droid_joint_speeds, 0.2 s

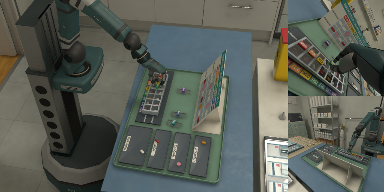R joints 16 -2 125 17 -18, 505 -124 79, 1 -20 -98, 100 -2 2, 2, tips 15 35 124, 16 60 125, 7 44 69. Torso joints 481. Base. Camera 780 -1377 1275, -19 69 -70, 97 23 -3

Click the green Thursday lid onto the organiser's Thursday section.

[0.00, -0.06, 0.19, -0.17, -0.12, 1.00, 0.000, 0.000, 0.000, 0.000, 0.000, 0.000, 0.000, 0.000, 0.000, 0.000, 0.000, 0.000, 0.00]
